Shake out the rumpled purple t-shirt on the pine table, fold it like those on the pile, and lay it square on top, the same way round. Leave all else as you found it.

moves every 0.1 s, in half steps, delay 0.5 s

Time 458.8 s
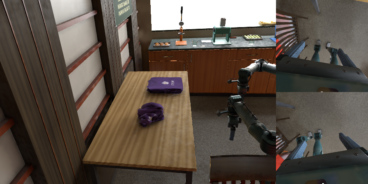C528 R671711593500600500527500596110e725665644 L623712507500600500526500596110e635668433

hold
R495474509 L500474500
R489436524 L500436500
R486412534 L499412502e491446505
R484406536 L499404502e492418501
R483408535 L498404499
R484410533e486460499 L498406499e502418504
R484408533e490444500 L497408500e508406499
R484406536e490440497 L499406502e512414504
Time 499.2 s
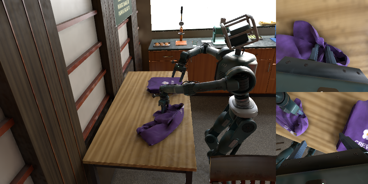C528 R570703686466593485460500592110e646654742 L536752634497600502551500586024e575669573

L500502500500500500497
hold
L498502499500500500497
hold
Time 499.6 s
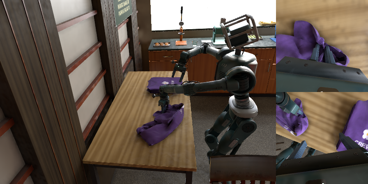C528 R570703686466593485460500592110e646654742 L536752634497600502551500586019e575669573

L500502500500500500497
hold
L500502500500500500497
hold
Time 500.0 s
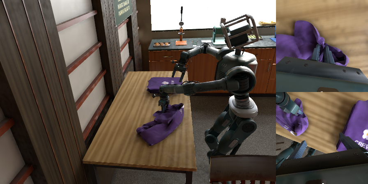C528 R570703686466593485460500592110e646654742 L536752634497600502551500586016e575669573

L500502500500500500497
hold
hold
hold
L498502499500500500497
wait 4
L501490496
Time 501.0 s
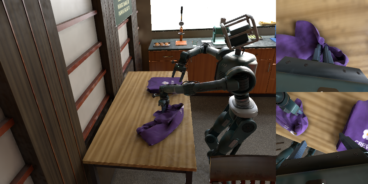C528 R570703686466593485460500592110e646654742 L536752634497600502551500586010e575669573

L502476491499498502500
L500468490
L499466492502498501497
L500468490502496501500
L500468490
L501470486500496500500
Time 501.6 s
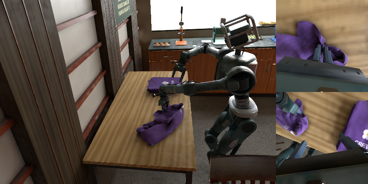C528 R570703686466593485460500592110e646654742 L536750633497600502551500586009e575669573

L500470480500494503500
L500472477500494503500e495470471
L500472477502494501500
L502472478502494501500
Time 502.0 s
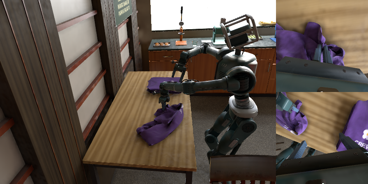C528 R570703686466593485460500592110e646654742 L536743631495600502549500587008e573664568

L501472476502494501500
L501472476502494501500
L500474480
L501484488499498502500
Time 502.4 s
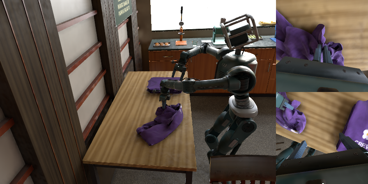C528 R570703686466593485460500592110e646654742 L537736627494600503545500589008e572658562

hold
hold
hold
hold
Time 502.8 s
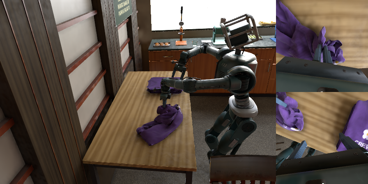C528 R570703686466593485460500592110e646654742 L537729621492600504541500591008e571653554

hold
hold
hold
hold
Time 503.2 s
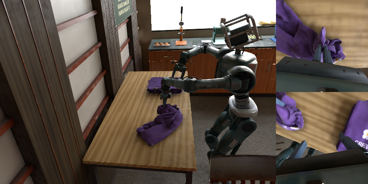C528 R570703686466593485460500592110e646654742 L537729621492600503541501591008e571652553

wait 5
R504504482501502498500 L503482480500498500500
R506506467502502497500 L509464459502496501500
R507506459502500497500 L511456450503496502500
R507506459501500496500 L513458451
R508508461501500496500 L513458454500498503500e512468449
R508508461502500494500e466496486 L511458453500496503500e516466447
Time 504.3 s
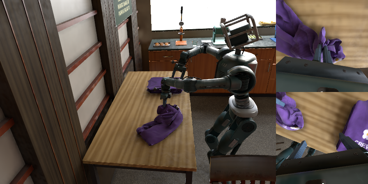C528 R570703686466593485460500592110e646654742 L537728620492600503541501591008e571652553

R507506459 L513458451500496503500
R507504459502500497500 L511458453502496501500
R508508461502500494500 L511458453502496501500
R507506462 L511460453500496503500
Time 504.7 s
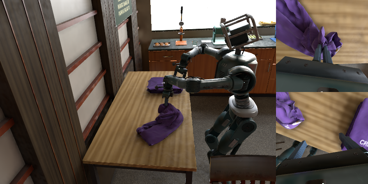C528 R571705677468594487461500592110e639655740 L540719610490599504539500592008e573647541

R505506461502500497500 L511458453500496503500
R507506459502500497500 L511456453
R507506459501500496500 L511458453502498501500
R507506465501500496500 L511462457502496501500e529480459
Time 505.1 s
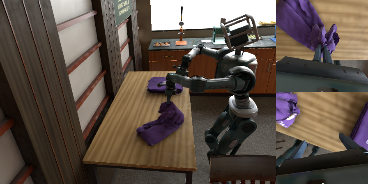C528 R573706668472595488461500592110e631654737 L542710599487599505536500593008e577641529

R504504478 L508478473e517486478
hold
hold
hold
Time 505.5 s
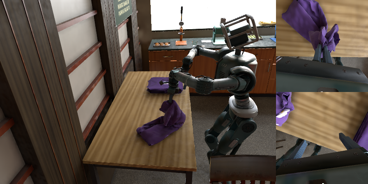C528 R574708659474596489461500592110e623655732 L545700589485599506534500594008e582637518

hold
hold
hold
hold
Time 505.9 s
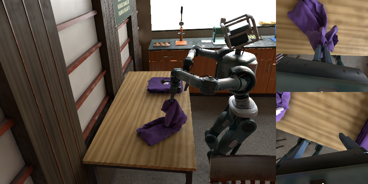C528 R575709655476597490461500592110e619655729 L546696584484599506532499595008e586635512

hold
hold
hold
L500498500
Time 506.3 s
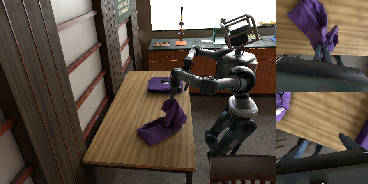C528 R575708655476597490461500592110e619655729 L546696584485599506532499595008e586635513

hold
hold
hold
hold
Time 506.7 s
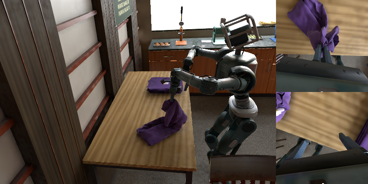C528 R575708655476597490461500592110e619655729 L546696584485599506532499595008e586635513

hold
hold
hold
hold
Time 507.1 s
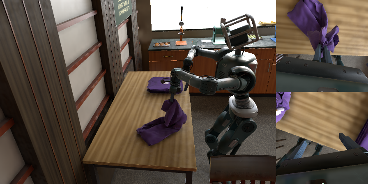C528 R575708655476597490461500592110e619655729 L546696584485599506532499595008e586635513

hold
hold
hold
hold
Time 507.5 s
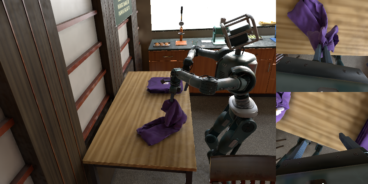C528 R575708655476597490461500592110e619655729 L546696584485599506532499595008e586635513

hold
hold
hold
hold
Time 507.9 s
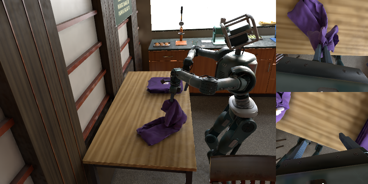C528 R575708655476597490461500592110e619655729 L546696584485599506532499595008e586635513

hold
R496486505498498506500 L490476510502514504500
R493470509493494512500 L478454518504526508500
R493462512492492517500 L476444521505530509500
R494464511492492517500 L477444523507532508500
R493464509492494517500 L476444521507532508500
R491464511490494515500 L476446521504532508500
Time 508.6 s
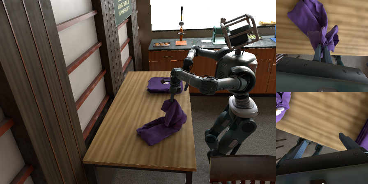C528 R575708655475596490461500592110e619655729 L546696584484599506534499594008e586635513

R491464511490492515500 L477446523504532508500
R493464509492492517500 L477444523507530508500e497484513
R493464509492492517500 L476444521507530508500e499486512
R493464509492492514500 L477446520507532508500e494488518
